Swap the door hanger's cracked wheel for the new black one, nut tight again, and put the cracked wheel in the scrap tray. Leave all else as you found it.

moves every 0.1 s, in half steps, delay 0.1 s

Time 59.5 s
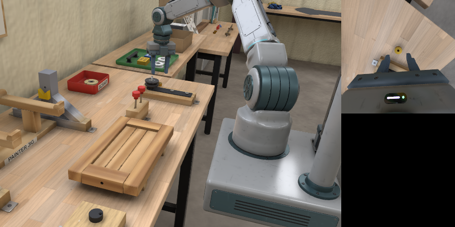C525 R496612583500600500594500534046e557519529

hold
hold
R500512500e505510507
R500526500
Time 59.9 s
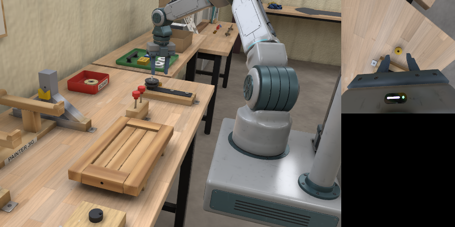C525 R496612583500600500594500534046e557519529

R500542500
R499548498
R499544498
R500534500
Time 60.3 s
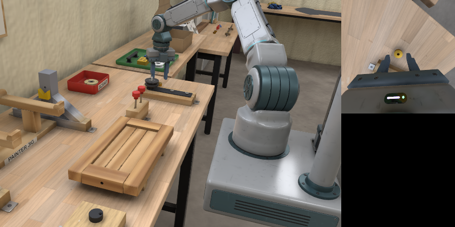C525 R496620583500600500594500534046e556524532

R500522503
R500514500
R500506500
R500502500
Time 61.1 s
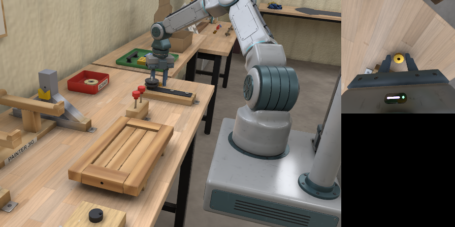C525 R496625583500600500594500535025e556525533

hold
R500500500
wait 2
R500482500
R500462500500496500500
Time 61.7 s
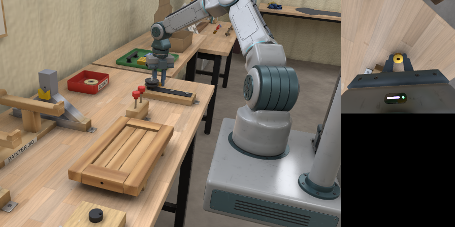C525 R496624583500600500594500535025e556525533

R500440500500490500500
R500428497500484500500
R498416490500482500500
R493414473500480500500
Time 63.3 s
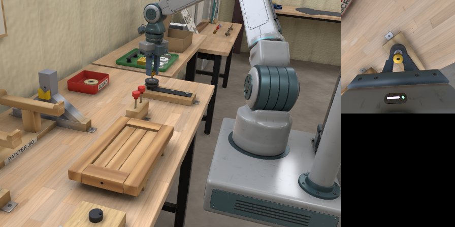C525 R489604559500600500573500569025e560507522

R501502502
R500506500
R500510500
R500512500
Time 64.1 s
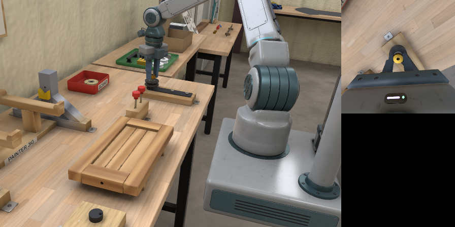C525 R489608559500600500573500569025e559509523

hold
R500504500500544500500
R500506500500588500500
R500504500500612500500
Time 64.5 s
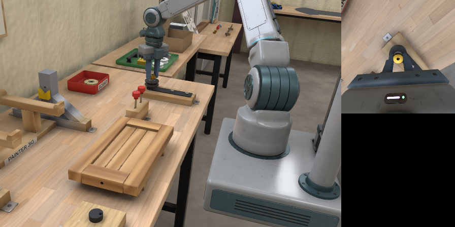C525 R489608559500600500593500536025e557507521

R500502500501614502500
R500502500501616502500
R500500500501616502500
R500500500500614500500e475486478
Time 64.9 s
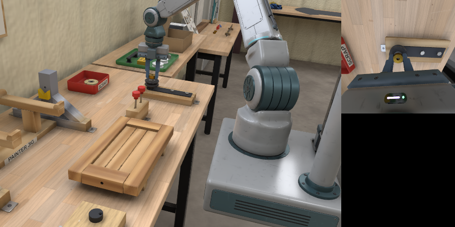C525 R489608559500600500594500467025e551503516

R500498500501614502500
R500498500501614502500
R500498500501614502500
R500498500501614502500
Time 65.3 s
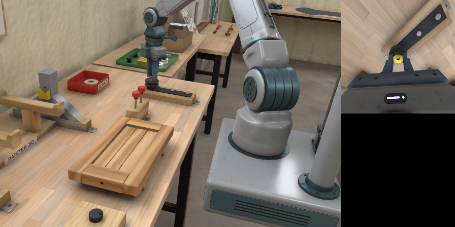C525 R489608559500600499532499405025e545500511

R500498500501614502500
R502498499501614502500
R502498499500614500500
R502498499500614500500
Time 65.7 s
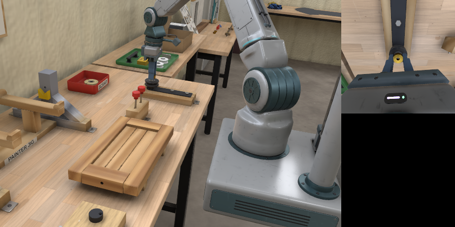C525 R489608559500600499463499407025e539498506

R502498499500612500500e477496482
R502498499500612500500
R502498499500614500500
R499498498500614500500
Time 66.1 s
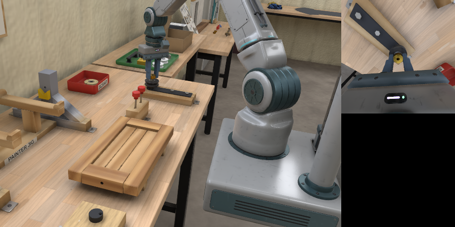C525 R489608559500600500408500461025e534498502

R499498498500614500500
R499498498500614500500
R500498500500612500500
R500498500501612502500
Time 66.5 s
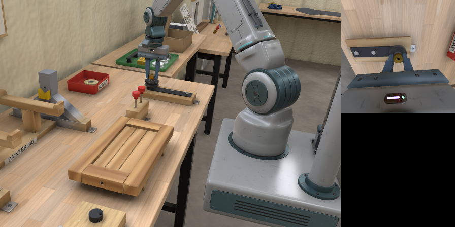C525 R489608559500600499408500540025e527498498

R500498500501614502500
R500498500500614500500e476502483
R500498500500614500500
R499498498501614502500
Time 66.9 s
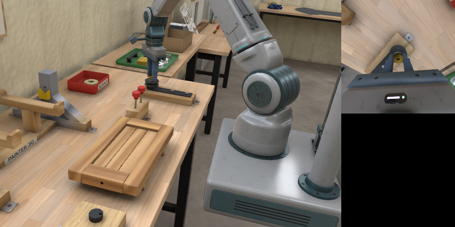C525 R489608559500600499465501594025e522499495

R499498498500614500500
R499498498500612500500
R499498498500612500500
R500498500500614500500
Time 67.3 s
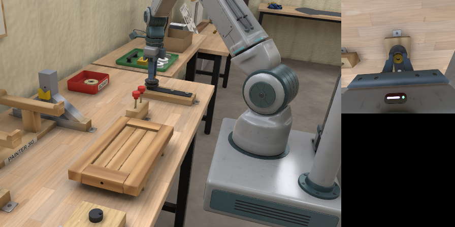C525 R489608559500600500552500586025e515501490

R500498500501606502500
R500498500501568502500
R500496500500528500500
hold
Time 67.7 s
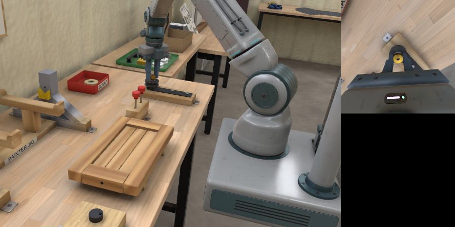C525 R489608559500600500581500558025e511503487

hold
R499498498500500500510
hold
hold
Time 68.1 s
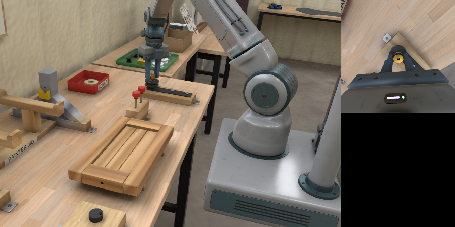C525 R489608559500600500582500558035e511503487

hold
R503500500500492500500
R502500499500452500500
R500500500500410500500
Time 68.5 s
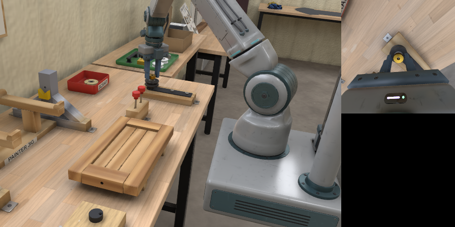C525 R489608559500600500567500574035e512502488

R500500500500386500500
R500500500500382500500e539486524
R500500500500382500500
R501498502500382500500
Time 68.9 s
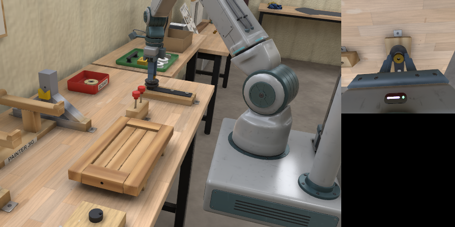C525 R489608559500600500491500600035e519499492

R500500500500382500500
R500500500500382500500
R500500500500382500500
R500498500500382500500
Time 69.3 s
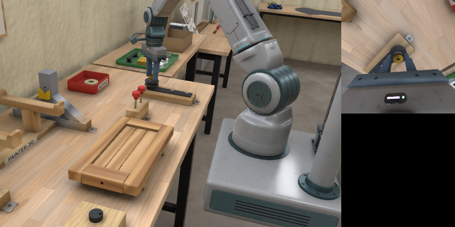C525 R489608559500600500427500568035e525498496

R500500500500382500500
R500500500500382500500
R500500500500382500500e533500523
R500500500502382499500
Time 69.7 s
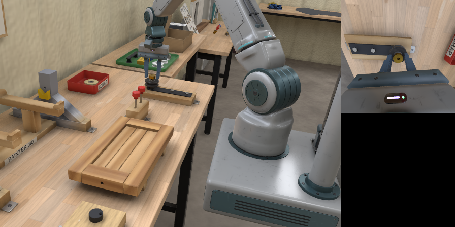C525 R489608559500600500400500491035e531498501

R502500499502382499500
R500500497499382498500
R500500500499382498500
R500502500499382498500
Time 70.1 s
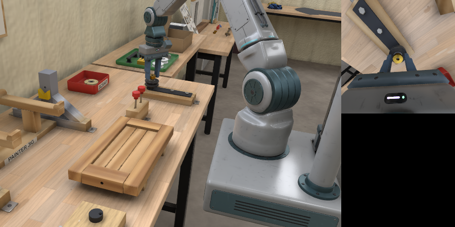C525 R489608559500600500449500414035e537498505

R500500500500382500500e534506528
R500500500500382500500
R501500502500382500500
R499502498500380500500
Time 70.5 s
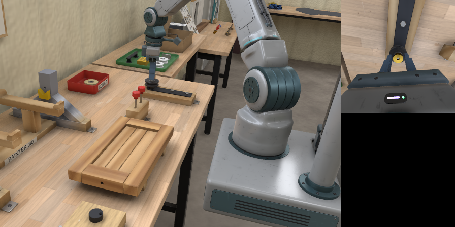C525 R489608559500600500529500404035e544499510

R499500498500380500500
R500500500500382500500
R500500500500382500500
R500500500499382498500
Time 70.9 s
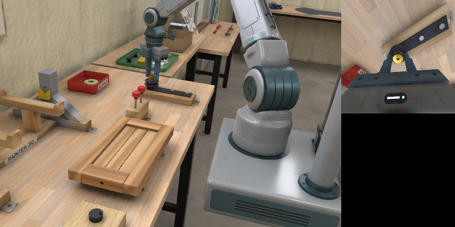C525 R489608559500600500586500449035e550502515

R500500500500382500500e534520528
R500502500500382500500
R502502499500382500500
R500500500500390500500
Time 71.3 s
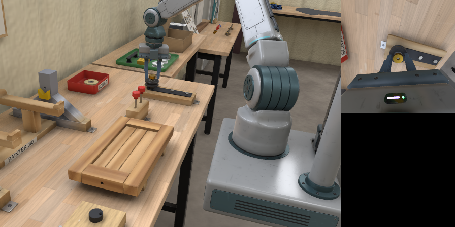C525 R489608559500600500592500539035e556506520

R500500500500428500500
R500500500
hold
R499498498500500500465
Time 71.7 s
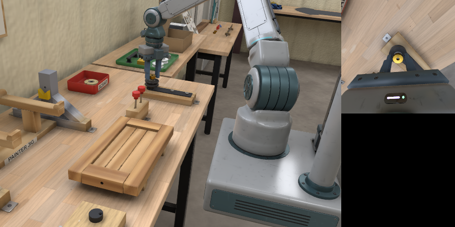C525 R489608559500600500581500558035e558508522

hold
R500500500
hold
R500500500500508500500
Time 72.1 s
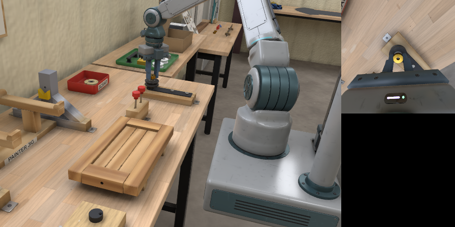C525 R489608559500600500581500558025e558508522

R500500500500546500500
R500500500500590500500
R500500500500614500500e475482478
R500500500500618500500
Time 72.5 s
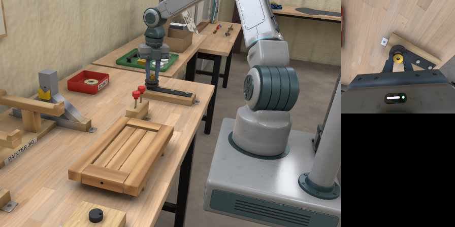C525 R489608559500600500600500500025e554505519

R500500500500618500500
R500500500501618502500
R500500500501618502500
R500500500500620500500
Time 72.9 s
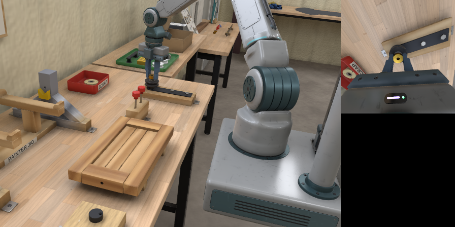C525 R489608559500600499567500426025e548502514

R502500499500620500500
R502500499501618502500
R502498499500618500500e475490478
R502498499500618500500
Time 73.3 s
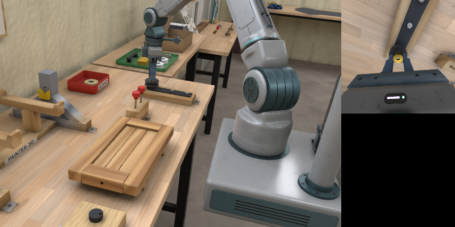C525 R489608559500600499500499400025e542499509

R502498499500618500500
R502498499500618500500
R502498499500618500500
R502498499500618500500
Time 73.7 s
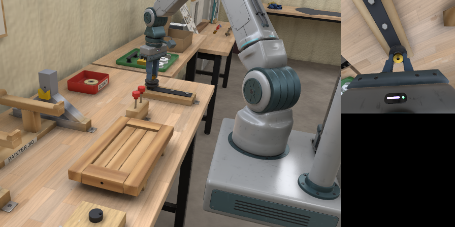C525 R489608559500600500419500441025e536498504

R500498497500620500500
R500498497500620500500
R500498497500618500500e475498481
R500498497500618500500
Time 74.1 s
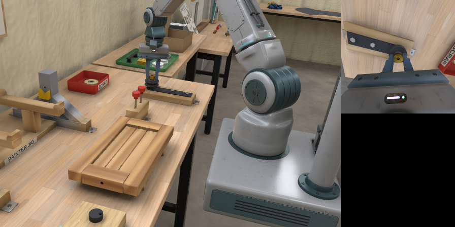C525 R489608559500600500401500511025e530498500

R500498497500618500500
R500498497500618500500
R499498498500618500500
R499498498500618500500
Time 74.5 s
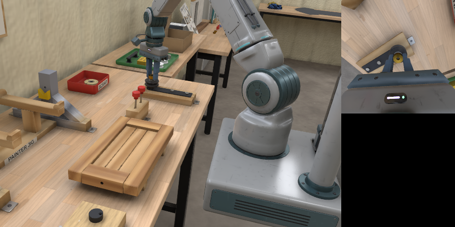C525 R489608559500600500441501581025e523499496

R499498498501618502500
R499498498501618502500
R499498498500618500500
R499498498500618500500e475510481
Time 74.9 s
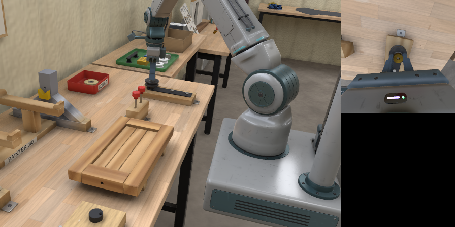C525 R489609559500600499521500598025e517500491

R499498498501618502500
R499498498501612502500
R500498500500572500500
R500498500500528500500
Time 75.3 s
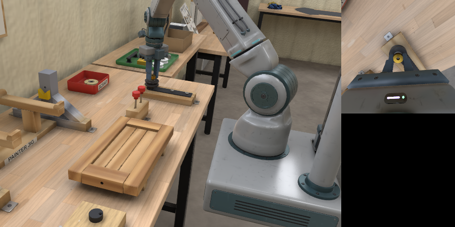C525 R489609559500600500581500559025e512503488

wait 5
R500496500
hold
hold
R500496500500500500510
hold
hold
hold
hold
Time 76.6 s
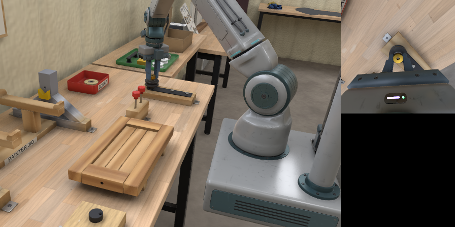C525 R489608559500600500581500558035e512503488

hold
R499500498500476500500
R500500500500432500500
R500500500500396500500
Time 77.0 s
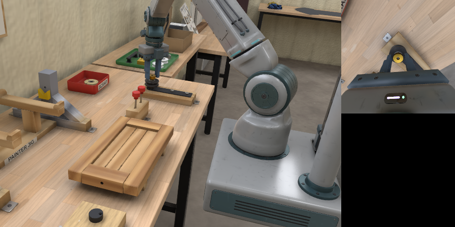C525 R489608559500600500568500574035e513502489

R500500500500382500500
R500500500500382500500
R500500500500382500500
R500500500500382500500
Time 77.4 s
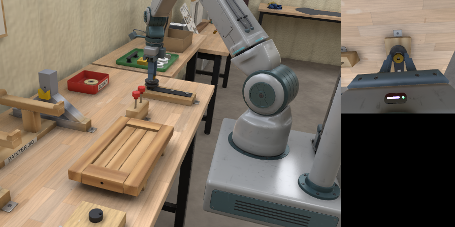C525 R489608559500600500502500600035e520499493

R500500500500382500500
R502500499500382500500
R502500499500382500500e536492524
R500500500500382500500
